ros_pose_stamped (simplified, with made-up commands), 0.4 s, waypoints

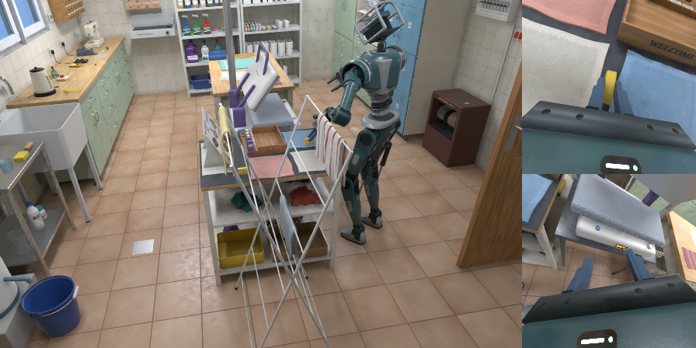R 451 -129 226, 65 50 -58, 76 -31 58, 60. L 229 402 76, 37 56 -74, 84 -54 1, 18. Base. Camera -1061 2100 1134, 61 -59 -52, -72 -70 -4
right_pose: {position: {x: 0.4505, y: -0.1286, z: 0.2257}, orientation: {x: 0.667, y: 0.586, z: 0.460, w: 0.028}}
right_gripper: {position: 0.0600}
left_pose: {position: {x: 0.2291, y: 0.4019, z: 0.0761}, orientation: {x: -0.818, y: -0.448, z: -0.318, w: 0.169}}
left_gripper: {position: 0.0176}
base: {forward: 0.0000, left: 0.0000, turn_left: 0.000}

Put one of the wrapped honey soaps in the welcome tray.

right_pose: {position: {x: 0.4506, y: -0.1286, z: 0.2256}, orientation: {x: 0.667, y: 0.586, z: 0.460, w: 0.028}}
left_pose: {position: {x: 0.3553, y: 0.4576, z: 0.1475}, orientation: {x: -0.834, y: -0.415, z: -0.326, w: 0.158}}
left_gripper: {position: 0.0148}
base: {forward: -0.0002, left: -0.0001, turn_left: 0.000}
